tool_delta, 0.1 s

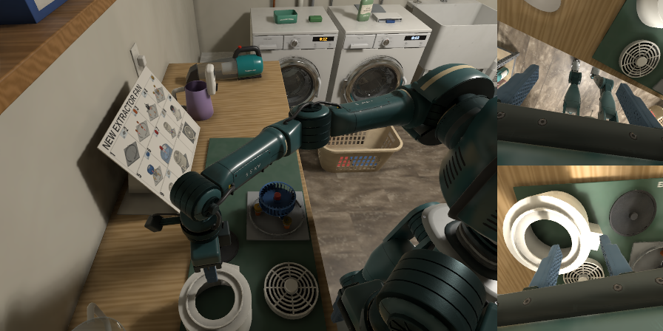R -86 556 288, 0 100 -1, -17 1 99, 54. L 138 448 90, 0 100 0, -25 0 97, 110. Base. Camera 709, -1 70 71, 100 2 0

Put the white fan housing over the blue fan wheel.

R500501509500500500500 L500500500 B500500500
